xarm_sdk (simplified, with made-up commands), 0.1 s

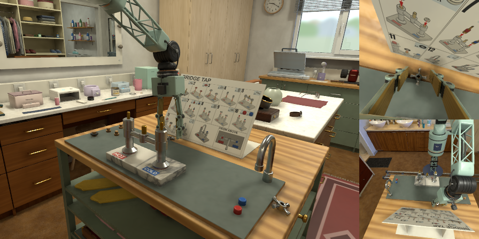R 1054 -60 894, -6 -15 -99, 16 -98 13, 72. Camera 324 -681 1257, 75 59 -30, 63 -78 4
arm.set_servo_cartesian([1054.4, -60.1, 894.4, 172.3, 4.6, 8.8])
arm.set_gripper_position(347)

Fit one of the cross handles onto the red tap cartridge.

arm.set_servo_cartesian([1054.4, -59.7, 892.4, 172.2, 4.5, 8.9])
